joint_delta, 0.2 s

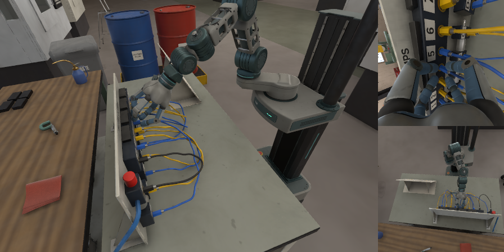R joints 36 -64 23 100 18 12 -122, 743 71 223, 73 3 -68, -52 68 -52, 30, tips 0 -21 156, 27 0 157, 0 28 157, -22 0 156. Torso joints 587. Base. Camera 693 653 632, -18 -74 -65, -96 28 -6

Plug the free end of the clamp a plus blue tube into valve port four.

R500502502497500498499508t500490503i500500500m500499500r492500503
